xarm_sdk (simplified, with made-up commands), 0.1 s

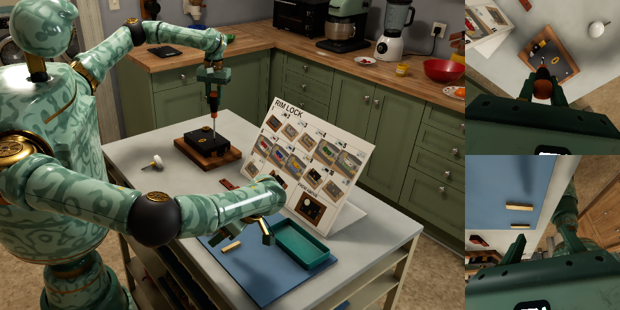R 460 -140 99, -47 34 -82, -58 -82 -1, 70. L 467 402 237, -1 -1 -100, -92 39 1, 28. Base. Camera 421 -904 797, 7 85 -52, 100 -8 0
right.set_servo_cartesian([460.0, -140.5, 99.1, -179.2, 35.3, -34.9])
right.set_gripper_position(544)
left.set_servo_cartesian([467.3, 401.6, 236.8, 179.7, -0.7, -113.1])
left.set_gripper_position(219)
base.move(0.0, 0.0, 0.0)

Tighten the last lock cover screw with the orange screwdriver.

right.set_servo_cartesian([460.5, -140.3, 99.0, -179.2, 35.3, -34.9])
left.set_servo_cartesian([467.7, 401.7, 233.3, 180.1, -0.5, -142.6])
left.set_gripper_position(0)
